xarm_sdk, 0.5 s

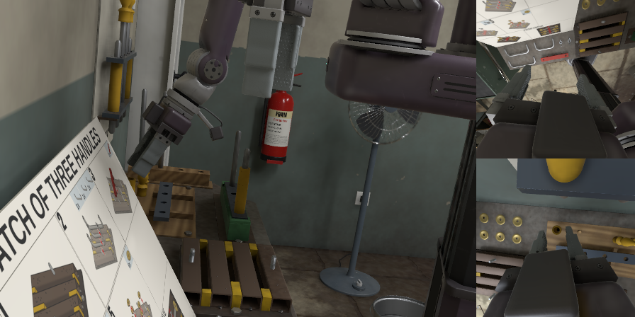R 467 77 117, 39 30 -87, 60 -80 0, 40. L 165 409 336, 1 0 -100, 0 -100 0, 94. Camera 33 987 386, 25 -94 -23, -95 -29 13
right.set_servo_cartesian([467.1, 77.4, 117.2, -179.7, -29.8, 36.9])
right.set_gripper_position(359)
left.set_servo_cartesian([165.0, 409.1, 336.3, -179.8, -0.5, 0.0])
left.set_gripper_position(850)

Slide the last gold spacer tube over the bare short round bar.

right.set_servo_cartesian([477.6, 82.3, 87.5, -180.1, -30.1, 37.1])
left.set_servo_cartesian([164.7, 409.1, 336.4, -179.8, -0.5, 0.0])
